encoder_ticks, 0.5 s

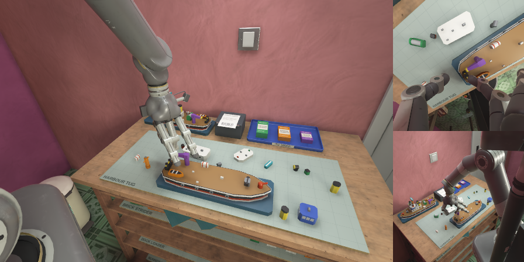R joints -31 22 -4 117 -12 49 114, 477 208 123, 0 -3 -100, -17 -99 3, 41, tips 0 -33 176, 30 125 157, 0 31 178, -30 124 157. Torso joints 703. Base. Camera 191 -269 505, 56 64 -53, 73 -68 -5
1693,2303,1997,3376,1906,2603,3342,41,0,-33,176,30,125,157,0,31,178,-30,124,157,703,0,0,2048

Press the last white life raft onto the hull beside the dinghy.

1718,2309,2101,3376,1859,2588,3017,41,0,-33,176,30,124,157,0,32,178,-30,124,158,703,0,0,2048
